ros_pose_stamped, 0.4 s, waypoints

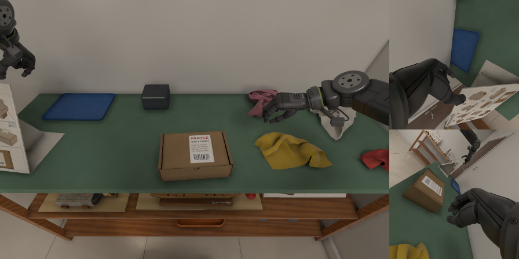R 544 -237 170, 19 31 -93, 14 93 34, 8, tips 13 29 104, 20 50 105, 5 50 105, -8 33 56, -18 33 50. L 601 518 293, -24 65 -72, -91 11 40, 30, tips 13 -10 104, 13 -69 105, 5 -36 62, -9 -34 55, -18 -32 50. Base. Head 0 46. Camera 134 0 547, 70 0 -72, 0 -100 0
right_pose: {position: {x: 0.5438, y: -0.2368, z: 0.1697}, orientation: {x: 0.087, y: 0.979, z: 0.165, w: 0.080}}
right_gripper: {position: 0.0077}
right_thumb: {thumb_x: 0.0130, thumb_y: 0.0293, thumb_z: 0.1043}
right_index: {index_x: 0.0199, index_y: 0.0498, index_z: 0.1052}
right_middle: {middle_x: 0.0053, middle_y: 0.0496, middle_z: 0.1051}
right_ring: {ring_x: -0.0080, ring_y: 0.0335, ring_z: 0.0559}
right_little: {little_x: -0.0181, little_y: 0.0327, little_z: 0.0503}
left_pose: {position: {x: 0.6009, y: 0.5185, z: 0.2927}, orientation: {x: -0.565, y: 0.737, z: 0.356, w: 0.108}}
left_gripper: {position: 0.0304}
left_thumb: {thumb_x: 0.0128, thumb_y: -0.0097, thumb_z: 0.1043}
left_index: {index_x: 0.0126, index_y: -0.0690, index_z: 0.1050}
left_middle: {middle_x: 0.0052, middle_y: -0.0364, middle_z: 0.0620}
left_ring: {ring_x: -0.0087, ring_y: -0.0343, ring_z: 0.0552}
left_little: {little_x: -0.0181, little_y: -0.0325, little_z: 0.0499}
base: {forward: 0.0000, left: 0.0000, turn_left: 0.000}
head: {pan: 0.000, tilt: 0.798}

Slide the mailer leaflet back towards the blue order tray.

right_pose: {position: {x: 0.5481, y: -0.2481, z: 0.1709}, orientation: {x: 0.094, y: 0.978, z: 0.164, w: 0.085}}
right_gripper: {position: 0.0080}
right_thumb: {thumb_x: 0.0131, thumb_y: 0.0294, thumb_z: 0.1043}
right_index: {index_x: 0.0199, index_y: 0.0499, index_z: 0.1053}
right_middle: {middle_x: 0.0053, middle_y: 0.0497, middle_z: 0.1052}
right_ring: {ring_x: -0.0080, ring_y: 0.0335, ring_z: 0.0560}
right_little: {little_x: -0.0180, little_y: 0.0327, little_z: 0.0503}
left_pose: {position: {x: 0.6014, y: 0.5189, z: 0.2919}, orientation: {x: -0.564, y: 0.736, z: 0.358, w: 0.110}}
left_gripper: {position: 0.0305}
left_thumb: {thumb_x: 0.0128, thumb_y: -0.0089, thumb_z: 0.1043}
left_index: {index_x: 0.0128, index_y: -0.0689, index_z: 0.1054}
left_middle: {middle_x: 0.0052, middle_y: -0.0368, middle_z: 0.0619}
left_ring: {ring_x: -0.0088, ring_y: -0.0343, ring_z: 0.0553}
left_little: {little_x: -0.0175, little_y: -0.0327, little_z: 0.0494}
base: {forward: 0.0000, left: 0.0000, turn_left: -0.001}
